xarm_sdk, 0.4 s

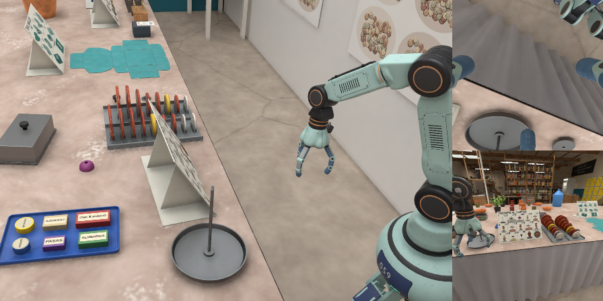R 185 -334 208, 8 9 -99, 8 99 10, 106, tips 0 -64 147, 51 30 147, -51 30 147. Base. Camera 938 622 1060, -35 -75 -56, -92 38 6
arm.set_servo_cartesian([184.6, -333.9, 208.0, 174.4, 4.0, 175.0])
arm.set_gripper_position(633)
arm.move_thumb(0.0, -63.9, 146.5)
arm.move_index(51.3, 29.9, 146.6)
arm.move_middle(-51.3, 29.9, 146.7)
base.move(0.0, 0.0, 0.0)

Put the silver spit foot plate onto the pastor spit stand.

arm.set_servo_cartesian([261.7, -259.7, 172.4, 167.1, 6.1, 170.7])
arm.set_gripper_position(551)
arm.move_thumb(0.0, -60.6, 146.5)
arm.move_index(44.0, 25.3, 146.5)
arm.move_middle(-44.0, 25.3, 146.5)
